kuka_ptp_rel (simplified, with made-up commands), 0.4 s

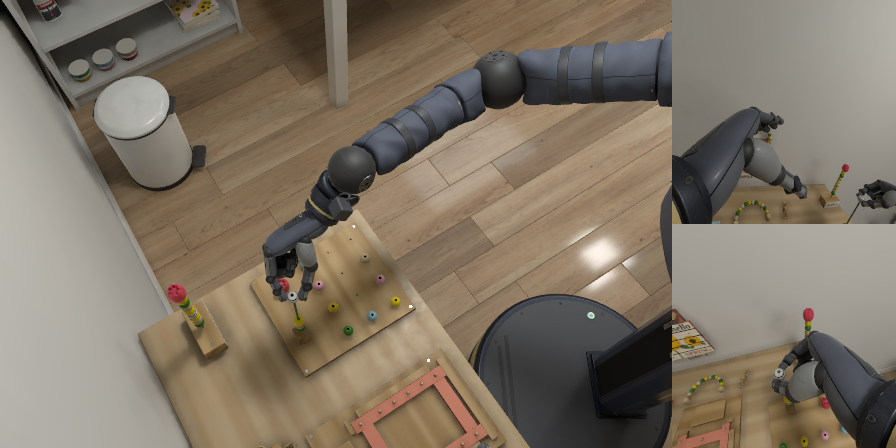R joints 63 19 -62 69 64 -43 51, 698 23 235, -4 68 -73, 100 5 0, 7, tips 16 30 125, 15 61 126, 6 44 69, -10 41 61, -21 40 55. L joints 2 18 30 143 39 -63 51, 479 311 410, 75 -54 -38, -66 -62 -42, 96, tips 15 12 123, 21 -106 124, 4 -106 125, -13 -107 122, -28 -104 102. Torso joints 789. Base. Camera 595 351 1154, 3 -44 -90, -100 -2 -3

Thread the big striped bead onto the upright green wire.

R: PTP_REL {A1 -1.76, A2 -0.73, A3 -0.15, A4 -1.83, A5 -0.04, A6 2.07, A7 -1.81}
R: GRIP(0.0)
